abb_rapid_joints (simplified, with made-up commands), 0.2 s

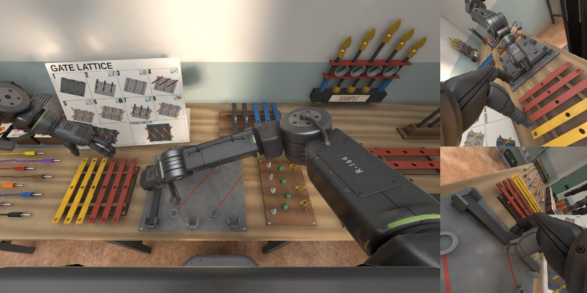R joints 73 -1 -108 92 50 -39 17, 365 202 29, 18 0 -98, -1 100 0, 15, tips 13 26 105, 20 54 105, 5 54 105, -9 36 47, -18 35 43. L joints 102 81 -116 98 128 -68 -86, 414 362 148, 0 0 -100, 0 100 0, 81, tips 13 11 103, 20 -89 104, 5 -90 105, -8 -33 56, -18 -33 50. Torso joints 738. Base. Head 0 55. Camera 126 3 597, 57 0 -82, 0 -100 0
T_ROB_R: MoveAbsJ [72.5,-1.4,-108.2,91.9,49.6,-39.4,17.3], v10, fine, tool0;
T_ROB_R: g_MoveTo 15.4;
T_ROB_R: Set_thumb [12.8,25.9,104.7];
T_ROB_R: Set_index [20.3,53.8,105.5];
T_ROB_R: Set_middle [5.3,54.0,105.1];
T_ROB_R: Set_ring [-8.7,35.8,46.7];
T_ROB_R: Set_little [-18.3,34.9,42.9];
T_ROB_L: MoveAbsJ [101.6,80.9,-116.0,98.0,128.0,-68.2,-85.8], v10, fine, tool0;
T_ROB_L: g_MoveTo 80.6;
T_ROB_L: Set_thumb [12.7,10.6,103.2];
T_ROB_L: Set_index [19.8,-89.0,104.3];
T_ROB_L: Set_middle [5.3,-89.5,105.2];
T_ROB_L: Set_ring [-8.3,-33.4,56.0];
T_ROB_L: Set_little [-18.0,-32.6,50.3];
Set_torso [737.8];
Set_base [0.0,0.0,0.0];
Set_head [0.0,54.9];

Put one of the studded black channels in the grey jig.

T_ROB_R: MoveAbsJ [70.4,-1.2,-107.3,91.0,48.7,-39.9,15.8], v50, fine, tool0;
T_ROB_R: g_MoveTo 0.9;
T_ROB_R: Set_thumb [13.5,40.0,100.6];
T_ROB_R: Set_index [19.2,46.9,103.5];
T_ROB_R: Set_middle [5.4,48.2,102.8];
T_ROB_R: Set_ring [-8.8,36.0,46.3];
T_ROB_R: Set_little [-17.9,34.9,43.0];
T_ROB_L: Set_thumb [12.6,10.3,103.3];
T_ROB_L: Set_index [19.9,-89.0,104.3];
T_ROB_L: Set_ring [-8.3,-33.2,56.6];
T_ROB_L: Set_little [-17.8,-32.6,50.2];
